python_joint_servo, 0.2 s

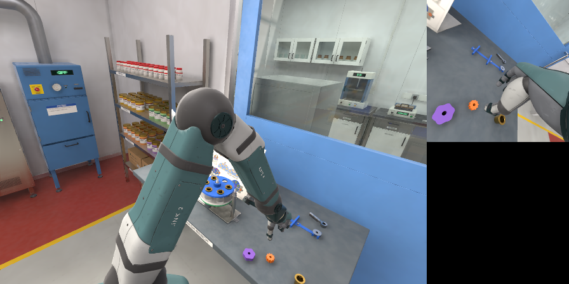R joints 67 19 128 -4 1, 263 -440 144, 1 0 -100, 38 -93 0, 34, tips 15 13 124, 15 80 126, 6 43 74. Torso joints 718. Base. Camera -208 -69 729, 89 -22 -40, -22 -97 5
arm.servo_j([1.170, 0.334, 2.233, -0.071, 0.015])
arm.gripper.move(0.034)
arm.move_thumb(0.015, 0.013, 0.124)
arm.move_index(0.015, 0.080, 0.126)
arm.move_middle(0.006, 0.043, 0.074)
torso.move(0.718)
base.move(0.000, 0.000, 0.000)

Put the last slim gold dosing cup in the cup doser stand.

arm.servo_j([1.314, 0.405, 2.216, -0.124, -0.001])
arm.move_thumb(0.015, 0.012, 0.124)
arm.move_index(0.015, 0.081, 0.126)
